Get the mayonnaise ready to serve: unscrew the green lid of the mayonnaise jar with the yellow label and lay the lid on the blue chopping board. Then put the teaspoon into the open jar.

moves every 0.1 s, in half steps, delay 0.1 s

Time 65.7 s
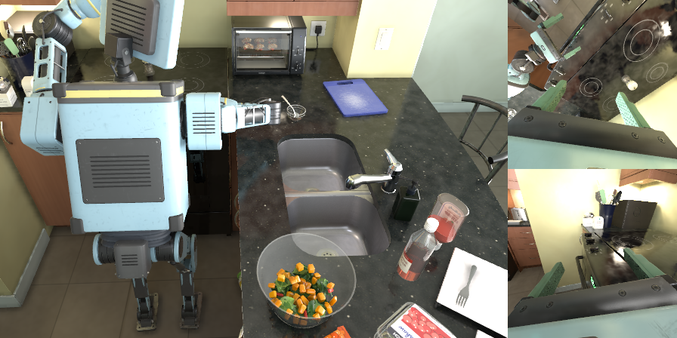C541 R388725592403508522519472594110e521717575 L396658614498597524443479579092e332639579

R422546445509478481500
R425550446508478480500
R429556448506480481500
R436562452506480481500
R449558460504484482500
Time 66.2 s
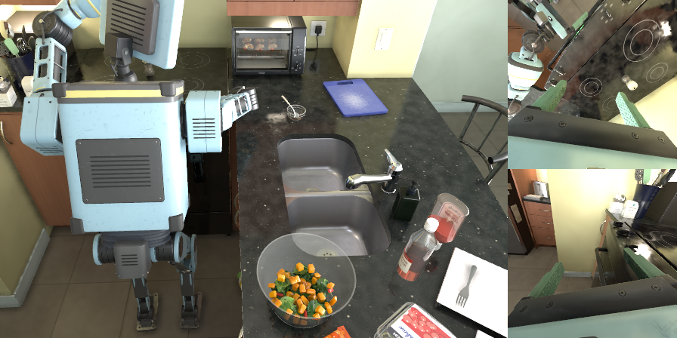C541 R367739577403524504495464593110e498713592 L396658614498597524443479579092e332639579

R461550469502488486500
R473536480502492489500
R485522489
R494510495500498497500
hold
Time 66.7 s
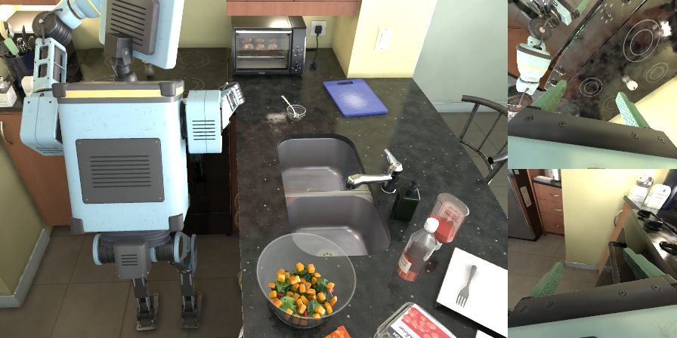C541 R359749570406533496483463591110e482711597 L396658614498597524443479579092e332639579

hold
R498506497500498497500
R493514493503496493500
R484532487503492490500
R476550480501490487500e456504504
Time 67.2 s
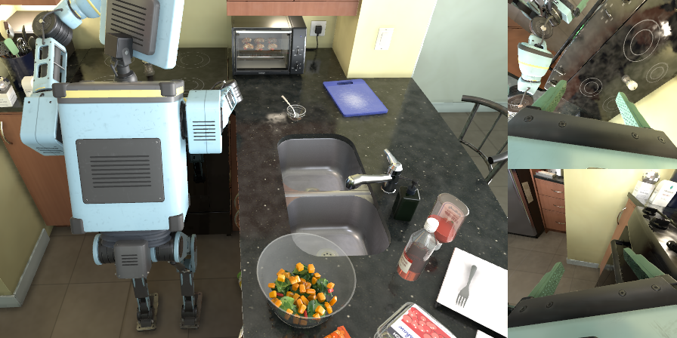C541 R358751569407537494480462590110e480710598 L396658614498597524443479579092e332639579

R467566474496492491500e452534495
R461578473489498495500
R460586475486504500500
R460586475485508503500
R467590477482508503500
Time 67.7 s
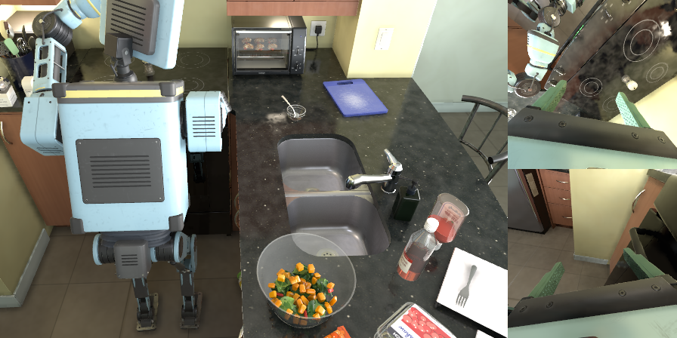C541 R348771562409540489476471593110e469721594 L396658614498597524443479579092e332639579

R472592485484508502500
R479594495488508501500
R483596504490510500500
R493596515487512499500
R502594520486516500500
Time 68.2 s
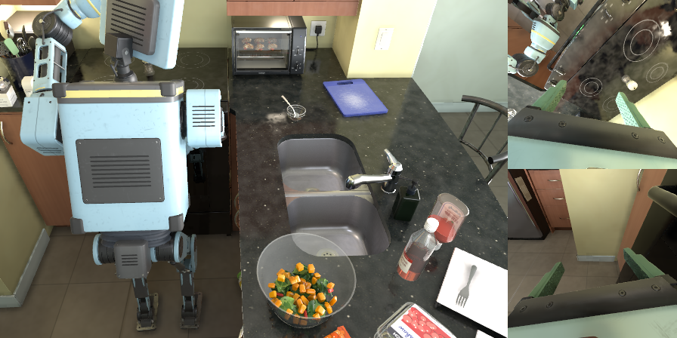C541 R341796561408538491484483597110e464745579 L396658614498597524443479579092e332639579

R516594523486520500500
R529592521486522500500
R541588523487526499500
R548584522488526496500
R555580525488528496500
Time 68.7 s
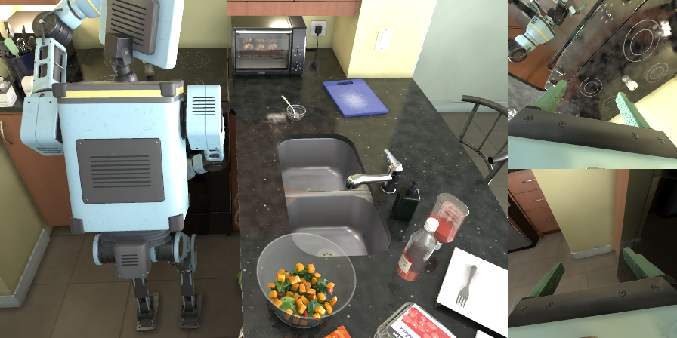C541 R348821567408538505504497600110e466761557 L396658614498597524443479579092e332639579

R560578526489528495500
R565576522490528493500
R569572525491530491500
R571570523491530491500
R574568521491530491500
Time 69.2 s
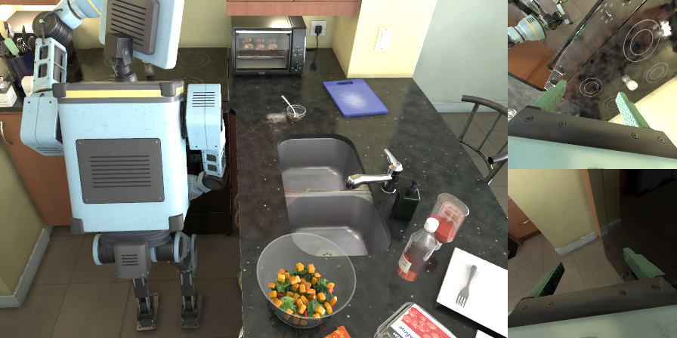C541 R365842573414545524530506595110e468768539 L396658614498597524443479579092e332639579

R578564523492530489500
R581562524492530486500
R582558523494530485500
R584556521494532485500
R587554519491532484500
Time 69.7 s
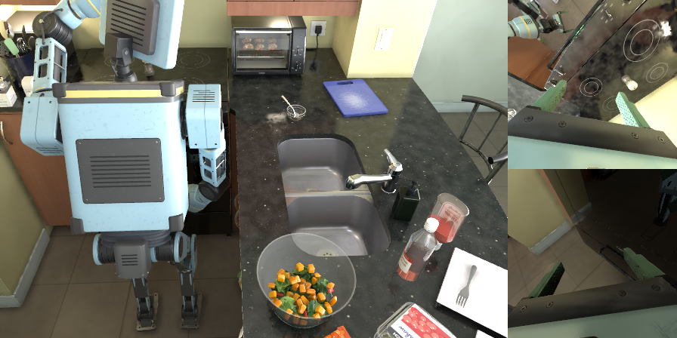C541 R387859579429557542555507583110e468771526 L396658614498597524443479579092e332639579

R589552518490530483500
R594550519492530481500
R594546519492530481500
R595542513489528478500
R597538512488528479500
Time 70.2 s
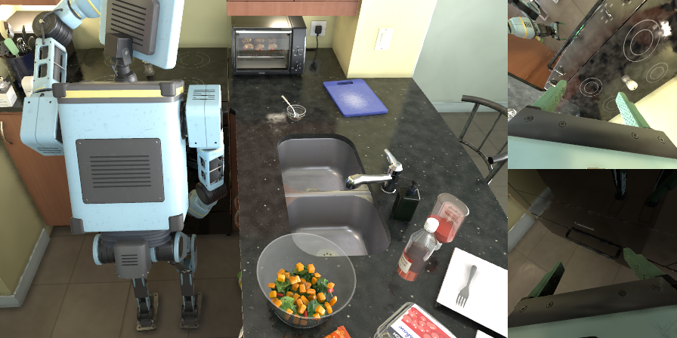C541 R412873583454571553577503564110e466771521 L396658614498597524443479579092e332639579

R596536510485528479500
R591532507483528480500
R583526503482528481500
R578524496480528482500
R570518492478528483500
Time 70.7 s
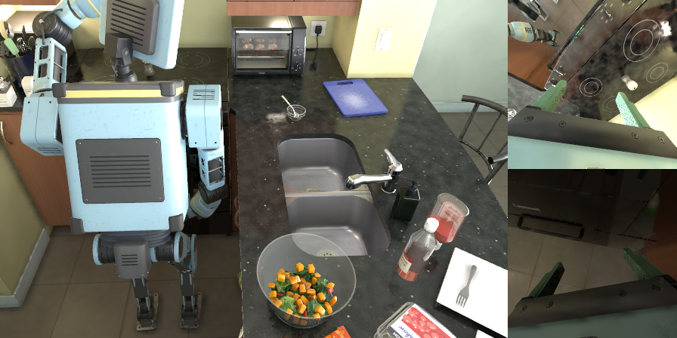C541 R436882584482585549590495542110e467771521 L396658614498597524443479579092e332639579

R562514488478528483500
R554510483478528486500
R552508480477528489500
R550506477474528491500
R545502473474528494500
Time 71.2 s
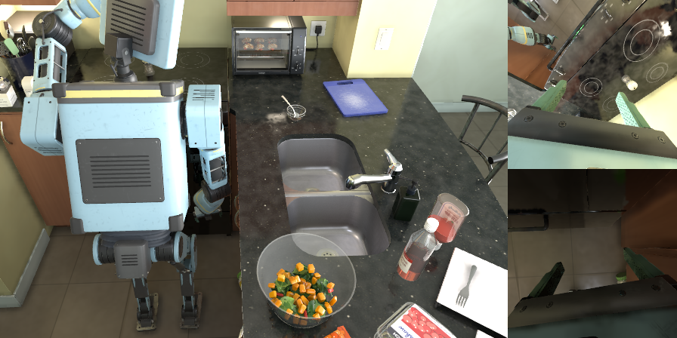C541 R452886580504595531598490519110e470771523 L396658614498597524443479579092e332639579

R540500469474526499500
R537498466474526501500
R534496466475526503500
R530494466475526506500
R526492471479522508500
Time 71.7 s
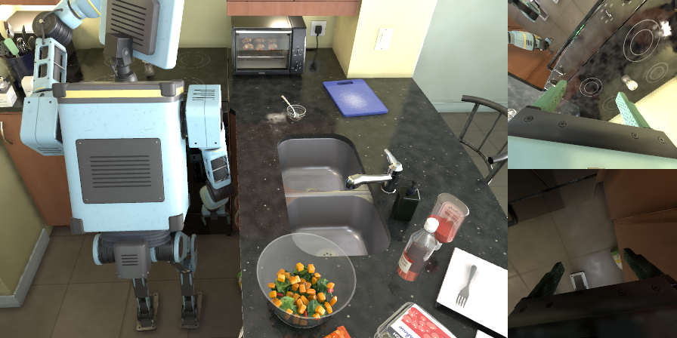C541 R463885572508599506600492497110e474771523 L396658614498597524443479579092e332639579

R522492479481518508500
R516494484487512506500
R509496491493508505500
hold
hold
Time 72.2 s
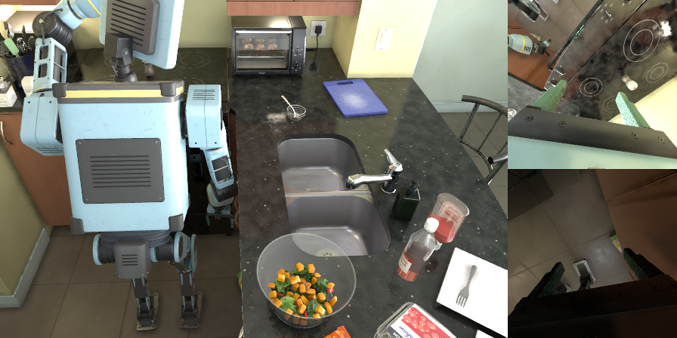C541 R467883567502600493599497485110e479770523 L396658614498597524443479579092e332639579

hold
R500502503500498497500
R500504507499496496500
R498510511501492492500
R499514516502488486500
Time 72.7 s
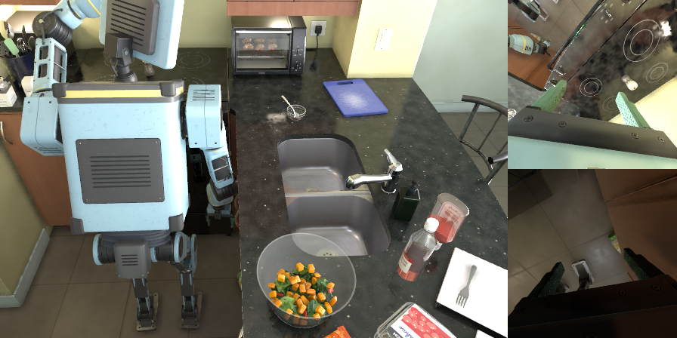C541 R467884568505600493599494487110e478770524 L396658614498597524443479579092e332639579

R497514517501486484500
R497512517502486486500
R498510511502490489500
R500506507501494494500
R501502504500496497500
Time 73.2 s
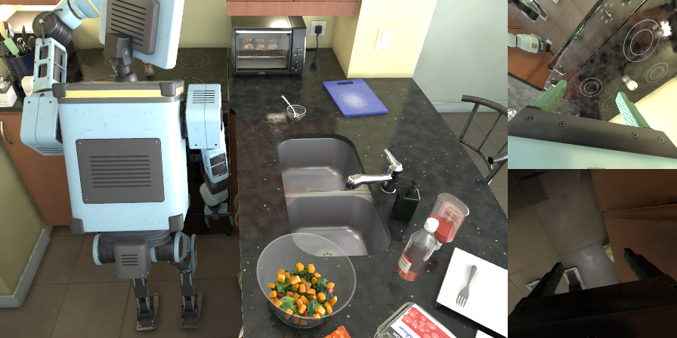C541 R466888572517598496599483498110e471770533 L396658614498597524443479579092e332639579

hold
hold
hold
R499504498 L500504500
R499514496e498510501 L500514503e500522510
R499524496e506526498 L500526503e503542518
